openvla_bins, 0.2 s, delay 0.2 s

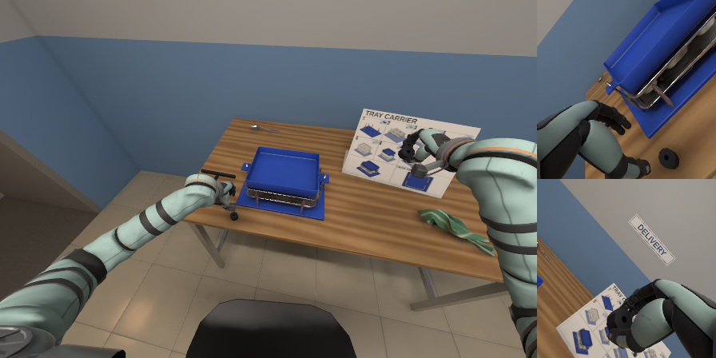R 364 -69 468, 8 25 97, 14 -96 24, 23, tips 13 22 104, 17 59 105, 4 57 105. L -140 77 645, 0 66 75, -19 74 -65, 48, tips 13 -9 104, 17 -69 105, 3 -70 105. Base. Head 4 44. Camera 647, -1 -67 -74

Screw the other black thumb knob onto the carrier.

128 128 128 128 128 128 27 128 128 128 128 128 128 128 128 128 128 138 139 127 129 130 152 128 128 128 128 128 128 128 128 128 128 128 128 128 128
